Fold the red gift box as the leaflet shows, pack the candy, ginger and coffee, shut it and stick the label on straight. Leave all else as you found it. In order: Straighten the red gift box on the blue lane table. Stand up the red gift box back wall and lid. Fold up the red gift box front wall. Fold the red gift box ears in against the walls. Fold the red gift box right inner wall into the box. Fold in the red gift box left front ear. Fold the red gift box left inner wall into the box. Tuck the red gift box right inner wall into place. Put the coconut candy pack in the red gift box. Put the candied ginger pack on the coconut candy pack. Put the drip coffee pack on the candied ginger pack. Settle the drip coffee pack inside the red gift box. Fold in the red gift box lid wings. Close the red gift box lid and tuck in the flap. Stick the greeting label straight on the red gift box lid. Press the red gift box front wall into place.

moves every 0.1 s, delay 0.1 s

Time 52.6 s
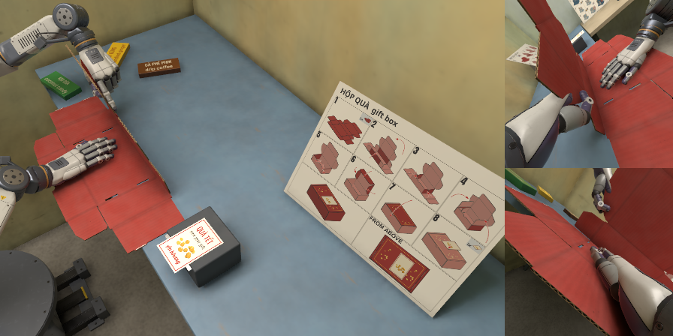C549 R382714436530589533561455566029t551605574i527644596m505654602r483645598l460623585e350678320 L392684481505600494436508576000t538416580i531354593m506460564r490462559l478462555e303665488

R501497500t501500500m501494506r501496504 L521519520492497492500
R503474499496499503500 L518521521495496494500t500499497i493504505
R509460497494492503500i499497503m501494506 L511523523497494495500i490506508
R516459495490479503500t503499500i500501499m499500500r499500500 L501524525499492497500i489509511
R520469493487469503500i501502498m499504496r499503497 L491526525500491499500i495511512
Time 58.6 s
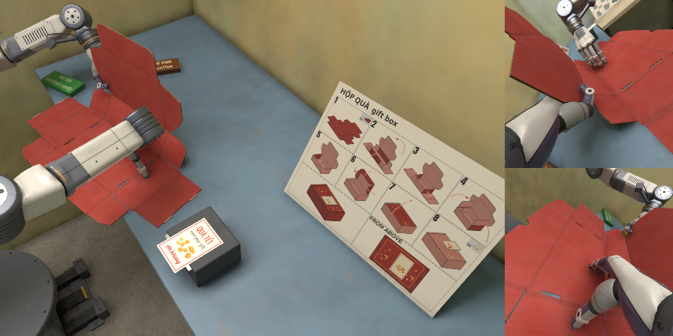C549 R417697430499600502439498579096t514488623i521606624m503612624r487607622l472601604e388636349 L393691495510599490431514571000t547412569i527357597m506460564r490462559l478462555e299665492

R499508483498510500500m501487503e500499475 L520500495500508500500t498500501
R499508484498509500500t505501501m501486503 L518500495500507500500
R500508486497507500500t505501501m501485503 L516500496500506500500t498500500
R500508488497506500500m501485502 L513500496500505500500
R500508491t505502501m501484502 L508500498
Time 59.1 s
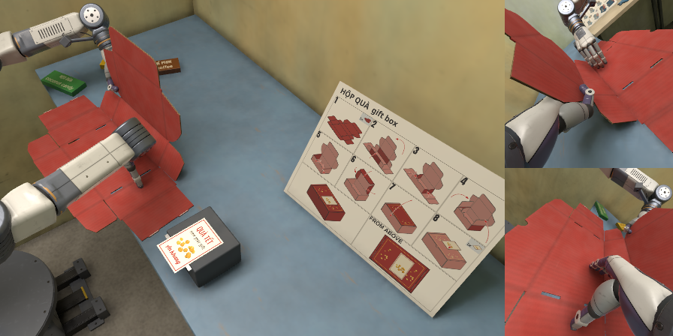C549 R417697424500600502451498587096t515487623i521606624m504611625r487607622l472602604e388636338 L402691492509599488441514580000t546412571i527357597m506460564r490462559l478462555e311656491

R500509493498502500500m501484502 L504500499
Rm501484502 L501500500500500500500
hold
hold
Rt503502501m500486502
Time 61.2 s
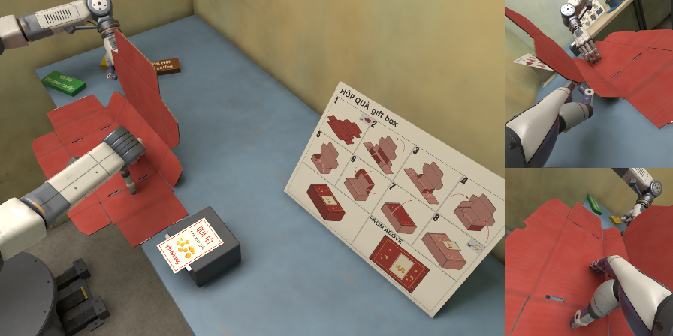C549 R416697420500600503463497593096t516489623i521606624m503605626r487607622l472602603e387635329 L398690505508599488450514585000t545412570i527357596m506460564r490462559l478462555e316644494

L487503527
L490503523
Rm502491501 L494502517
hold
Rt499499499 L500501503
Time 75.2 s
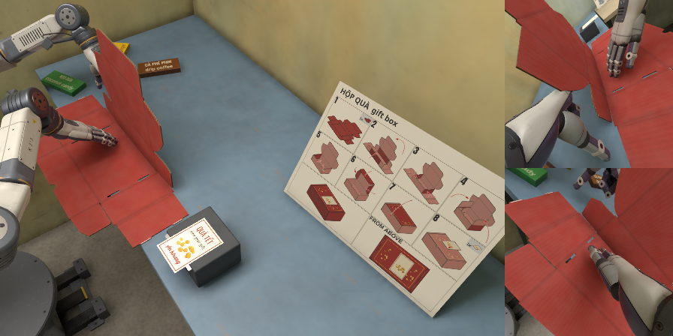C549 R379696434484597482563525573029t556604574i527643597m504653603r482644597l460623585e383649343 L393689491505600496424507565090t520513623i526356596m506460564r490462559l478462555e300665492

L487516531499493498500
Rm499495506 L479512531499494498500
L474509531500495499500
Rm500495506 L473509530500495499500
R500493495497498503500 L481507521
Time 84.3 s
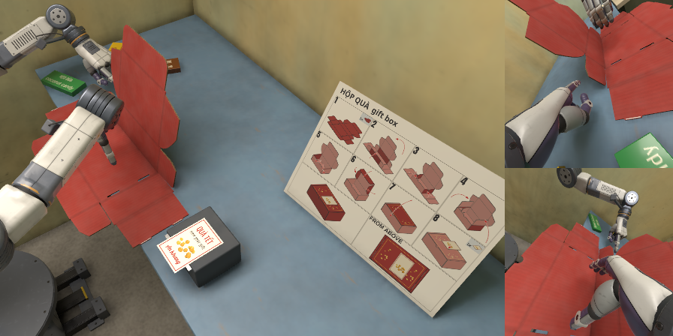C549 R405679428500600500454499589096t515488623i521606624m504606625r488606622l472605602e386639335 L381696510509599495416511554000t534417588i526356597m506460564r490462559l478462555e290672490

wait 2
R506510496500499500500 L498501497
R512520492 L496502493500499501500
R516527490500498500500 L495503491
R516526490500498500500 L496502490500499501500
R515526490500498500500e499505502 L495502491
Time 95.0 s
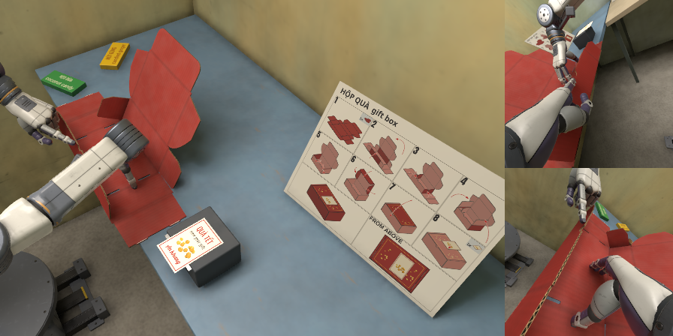C549 R414697423500600503451498587096t515491623i521606624m505608625r487606622l472605602e384645336 L358693442511599496408511537000t534417588i521349586m506460564r490462559l478462555e263690469

L488510487498496495500i509507510
Rm500492502 L489511489498497495500i499507509e471502483
L489505492499498496500i496504505e475501487
Rm500492502 L485491498499500498500i494501502
Rt499503501 L484482503500501499500
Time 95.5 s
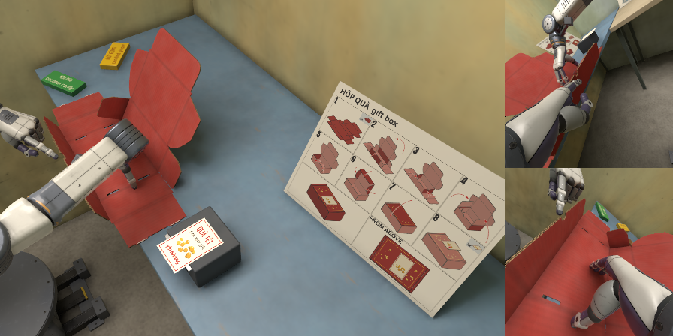C549 R414697423500600503451498587096t515490623i521606624m505607625r487606622l472605602e384645336 L351697436520598494407521530000t534417588i530357597m506460564r490462559l478463554e248692461

Rm500491502 L490486504
L497496502i499500500
Rt500502500 Li500499498
hold
Li500498497
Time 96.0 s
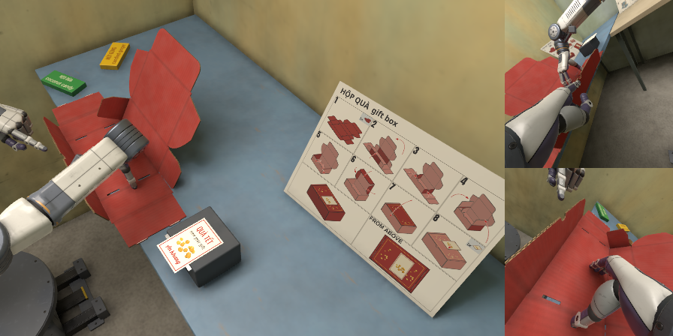C549 R414697423500600503451498587096t515490623i521606624m504607625r487606622l472605602e384645336 L346692436522597494408523531000t534417588i527356597m506460564r490462559l478463554e245691463

Li501496495
L502500500
Rm499491502 L502500499i500497496
Li500500499
Rm499490502 Li500501502
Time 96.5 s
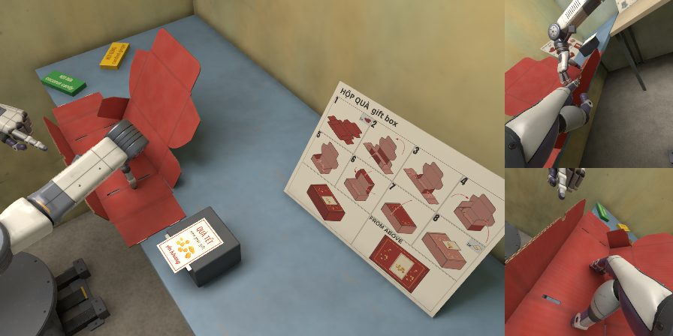C549 R414697423500600503451498587096t515490623i521606624m504607625r487606622l472605602e384645336 L346691436521597494407522531000t534417588i527354594m506460564r490462559l478463554e246691463

Li500503503
hold
hold
hold
hold
Le501502489
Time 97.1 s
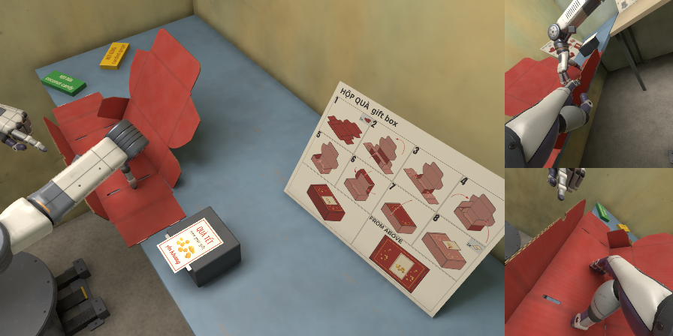C549 R414697423500600503451497587096t515490622i521606624m504607625r487606622l472605602e384645336 L346691436521597494408522531000t534417588i527357597m506460564r490462559l478463554e246691462

Rm500490502 Le500504477
Le500504471
Rm500490502
hold
hold
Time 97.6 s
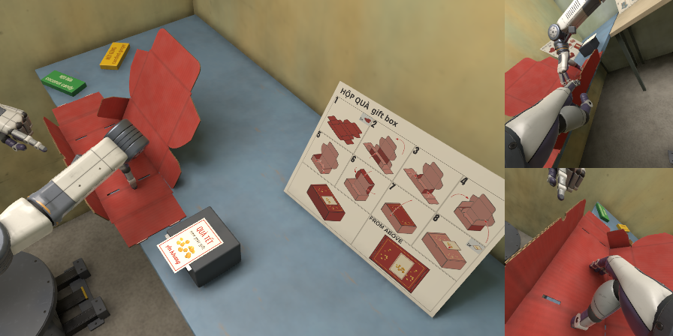C549 R414697423500600503451497587096t515490622i521606624m504607625r487606622l472605602e384645336 L346691436521597493408522531000t534417588i527357597m506460564r490462559l478463554e246693454

hold
Rm500489502
hold
L504498503500501500500
L511489515499506500500e517497534
L519480528499510499500e530493552
Rm500489502 L524474536499513499500
L526476534499513499500
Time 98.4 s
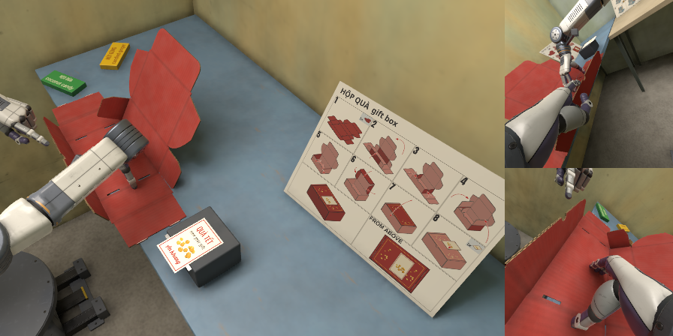C549 R414697423500600503451498587096t515490622i521606624m504607625r487606622l472605602e384645336 L350687441522597492410523537000t534417588i527357597m506460564r490462559l478463554e252691465

Rt500503501 L534485528498515498500
L542495523497516496500
L546501520496516496500e539487516
L546502519497516496500e541486512
L547502519497517496500e543483510
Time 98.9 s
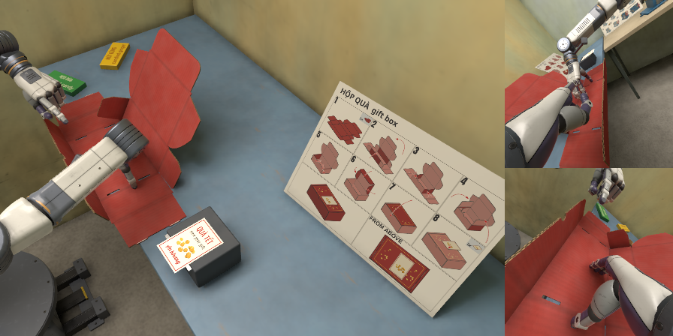C549 R414697423500600503451498587096t515489623i521606624m504606625r487606622l472605602e384645336 L367681454523596483424528558000t534417588i527357597m506460564r490462559l478463554e271685481

L543502518497515496500
L528501512498509497500
hold
hold
L501501500500500500500
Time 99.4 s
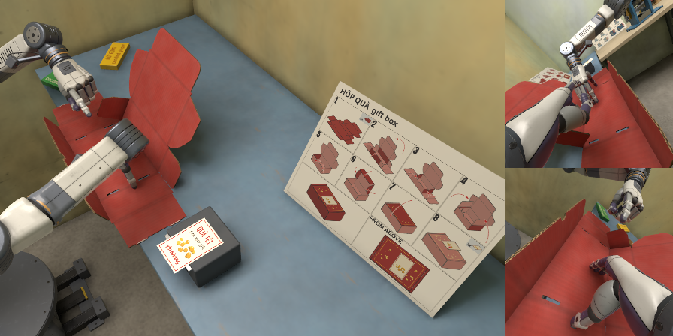C549 R414697423500600503451497587096t515490623i521606624m504606625r487606622l472605602e384644336 L382681460523594474438535571000t534417588i527357597m506460564r490462559l478463554e286678484

hold
Rt501502500 L502502500
hold
Rt501503501m499490503
Rt501502501 Lt501499499m500501504
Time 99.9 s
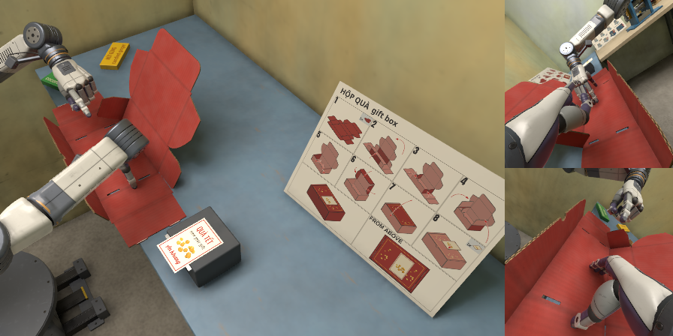C549 R414697423500600503451498587096t515490622i521606624m504606625r487606622l472605602e384645336 L382681460523594474438535571000t534417588i527357597m506460564r490462559l478463554e286678484

Lt510494500m500498530r500503512l500500503
Lt517488496m499461560r498484549l498497529
Rm500490502 Lt519483490m499401545r493432560l489465550
Lt514485486m499394514r493398531l481426536
Rt501502500 Lt510491487m500427484r495411497l484421507
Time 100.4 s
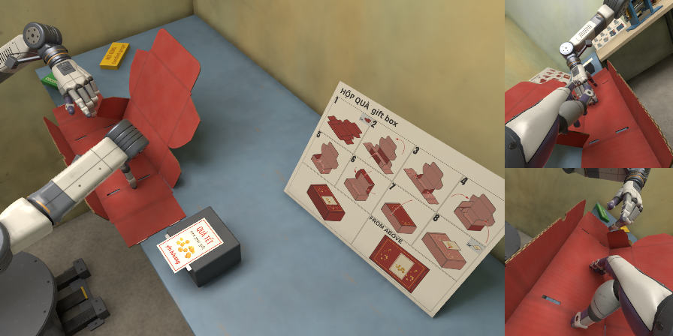C549 R414697423500600503450497587096t515490623i521606624m504606626r487606622l472605602e384645336 L382681460523594474438535571010t554403583i527357597m504400628r486429619l475450596e286678484

Lt500494492m500475484
Rm500491501 Lt498498499m500490491r500488491
Rt501503501 Lt497500502m500492492r499492492l500492493
Rt501502500 Lt499500501l499495494
Li499505506m500507506r502510508l503503504
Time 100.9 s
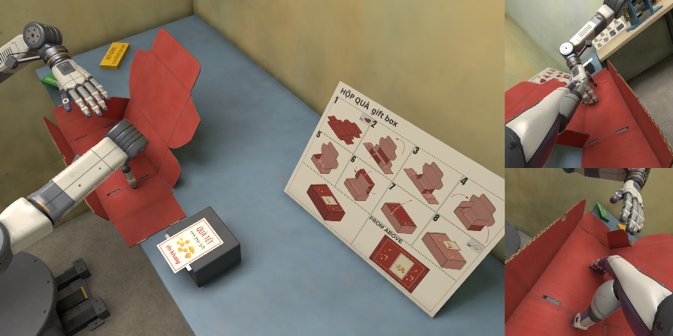C549 R414697423500600503450497587096t515490623i521606624m504606625r487606622l472605602e384645336 L382681460523594474438535571028t555396575i527357597m504348604r483359601l460379588e286678484

Li497504506m500513512r503513511l505503504
Li496504505m499513512r503513511l503503504
Rt501502501m499490502 Li497505505m499514510r502514509l502506505
Li499505505m500515510r502515508l501507506
Li500505505m500515509r501515508
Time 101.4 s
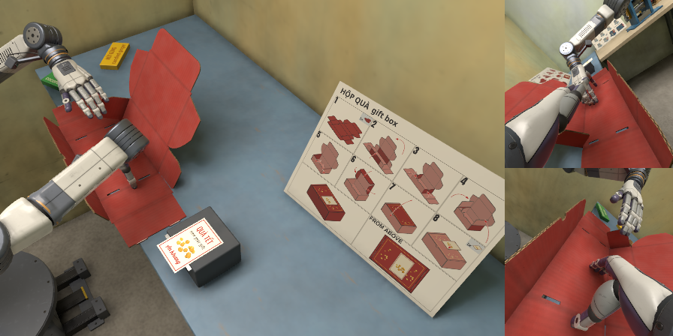C549 R414697423500600503450497587096t515490622i521606624m504606625r487606622l472605602e384644336 L382681460523594474438535571017t556396574i523363604m503364617r486375614l464385594e286678484

Li500505505m500513506r501514506l501504504
Li499507506m500508503r501510504l501504504
Li499509507m500505501l500505504
Li499509506m500505501l501507505
Li499510506m500505501l501509505
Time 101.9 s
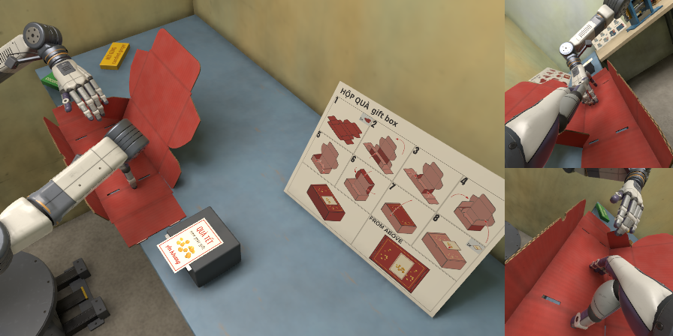C549 R414697423500600503450497587096t515490623i521606624m504606625r487606622l472605602e384645336 L382681460523594474438535571004t556396574i522373613m504380625r488393622l466393600e286678484

Li499509505m500505500l501509505
Rt501503501 Lm500505500l501507504
Li500506504m500505500
Li500506503m500505500
Rt501502500 Li500506503m500505500
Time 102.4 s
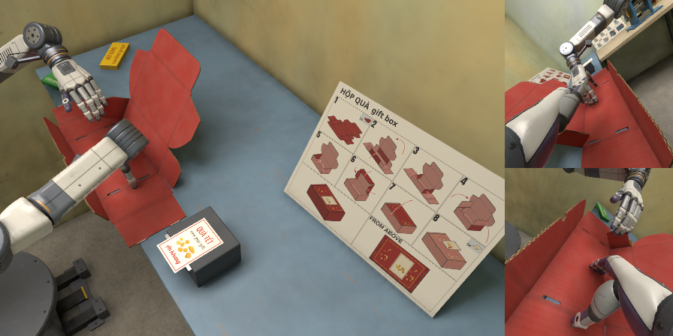C549 R414697423500600503450498587096t515490623i521606624m504606625r487606622l472605602e384645336 L382681460523594474438535571000t556396574i522385620m504389626r488393622l467404607e286678484

Rm500491502 Li500507503m500504500
Li500506503
hold
hold
hold
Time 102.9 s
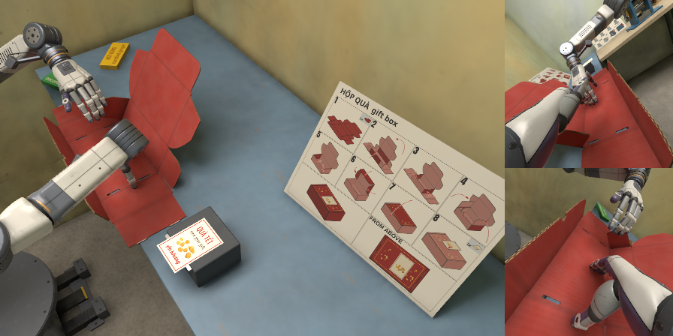C549 R414697423500600503450498587096t515490622i521606624m504607625r487606622l472605602e384644336 L382681460523594474438535571000t556396574i521395624m504393626r488393622l468407608e286678484

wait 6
L503502501
L509508505499501500500
L516515510499502500500
L520519513499503499500
L521520513499503499500
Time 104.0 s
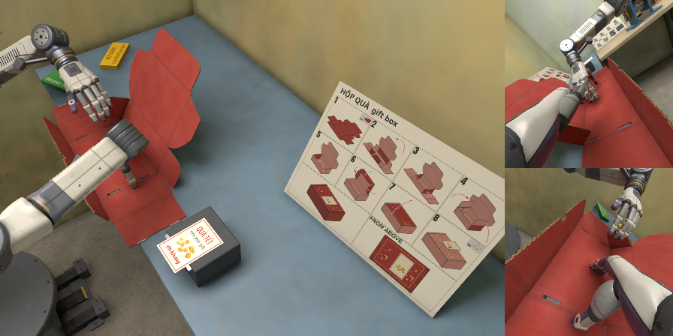C549 R414697423500600503450498587096t515490622i521606624m504607625r487606622l472605602e384645336 L386685463523594473439535571000t556396574i521396625m504393626r488393622l468407608e288678484

L521520513499502499500
L519520512499502499500
Rm499490502 L513519508
L506517503
L498514498500501500500
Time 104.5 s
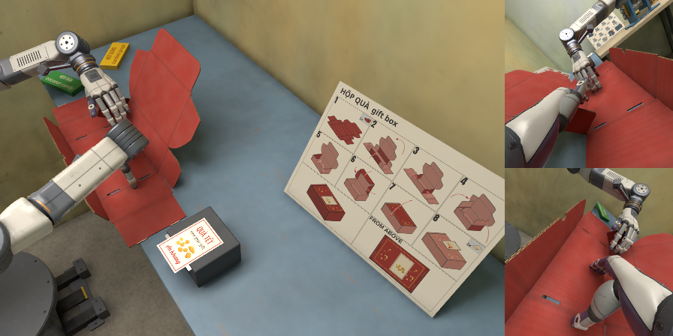C549 R414697423500600503450497587096t516490622i521606624m504607625r487606622l472605602e384644336 L394694468523593470443538573000t556396574i521396625m504393626r488393622l468407608e295674484

L492510494
L489507491500501500500l501496498
L489508491l503495497
L489507492501500502500
L489507493503500503500
